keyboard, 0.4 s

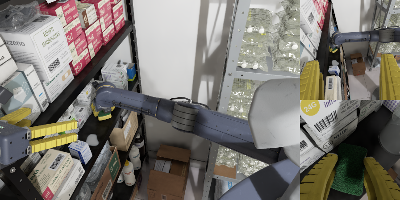R -286 771 843, -31 80 50, 88 5 47, 52. L -252 375 374, 33 48 82, 93 -1 -36, 110. Camera 805, -4 65 76, 100 6 0

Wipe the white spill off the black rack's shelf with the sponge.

R> a4 r1 s69 k1 q20 x2
